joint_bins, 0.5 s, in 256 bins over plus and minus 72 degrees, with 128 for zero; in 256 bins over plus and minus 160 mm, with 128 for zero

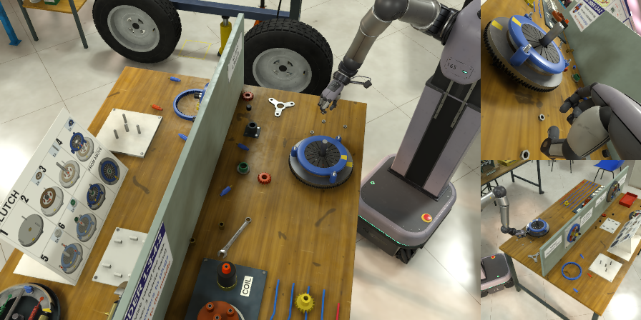R joints 125 7 -30 133 -34 62 21, 400 -293 79, 18 2 -98, 98 -5 18, 14, tips 14 21 90, 14 58 91, 5 36 62, -8 34 56. Torso joints 798. Base. Camera 1463 282 1244, -46 -43 -78, -69 73 0

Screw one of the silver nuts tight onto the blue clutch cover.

116 131 119 110 92 132 126 45 128 128 128 128 128 128 128 128 128 128 128 128 127 128 128 128
